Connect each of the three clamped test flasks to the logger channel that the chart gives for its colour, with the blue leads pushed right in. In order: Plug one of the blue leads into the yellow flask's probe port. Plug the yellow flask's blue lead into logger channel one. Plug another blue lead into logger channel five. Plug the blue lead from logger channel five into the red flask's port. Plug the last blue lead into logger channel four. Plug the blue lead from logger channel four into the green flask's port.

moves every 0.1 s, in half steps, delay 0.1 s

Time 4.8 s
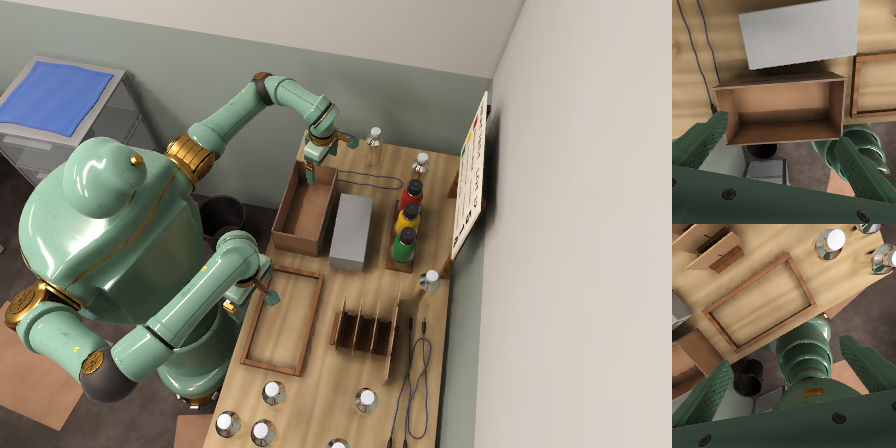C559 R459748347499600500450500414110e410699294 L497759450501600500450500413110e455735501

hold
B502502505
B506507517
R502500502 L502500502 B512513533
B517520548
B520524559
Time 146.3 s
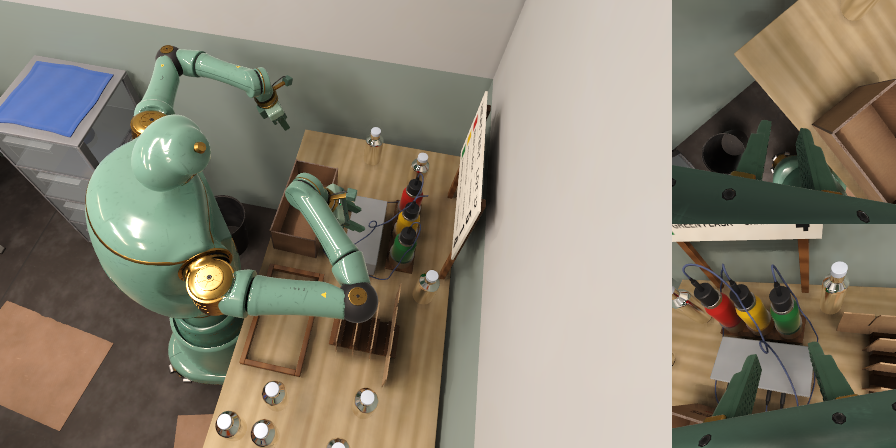C559 R523767410566575509514500401050e517733340 L464785516531594514544499410028e380739533

done
